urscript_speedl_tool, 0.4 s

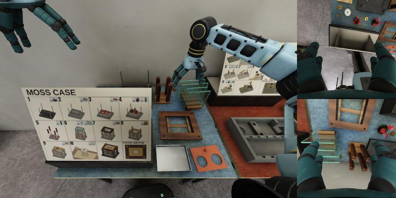R 187 339 428, 0 100 0, -99 0 -15, 112, tips 19 -66 131, 19 66 131, -19 66 131, -19 -66 131. L -276 121 315, 0 100 0, 99 0 15, 112, tips 19 66 131, 19 -66 131, -19 -66 131, -19 66 131. Base. Head -8 48. Camera 602, 0 74 67, 100 0 0

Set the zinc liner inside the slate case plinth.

speedl(in_tool([-0.006, -0.002, 0.003, 0.00, 0.01, 0.00]), a=5) # right
rq_move(0) # right
set_thumb([0.000, 0.000, 0.000]) # right
set_index([0.000, 0.000, 0.000]) # right
set_middle([0.000, 0.000, 0.000]) # right
set_ring([0.000, 0.000, 0.000]) # right
speedl(in_tool([0.007, 0.002, 0.002, 0.00, -0.01, 0.00]), a=5) # left
rq_move(0) # left
set_thumb([0.000, 0.000, 0.000]) # left
set_index([0.000, 0.000, 0.000]) # left
set_middle([0.000, 0.000, 0.000]) # left
set_ring([0.000, 0.000, 0.000]) # left
set_base([-0.027, 0.005, 0.000])
set_head([0.00, 0.00])
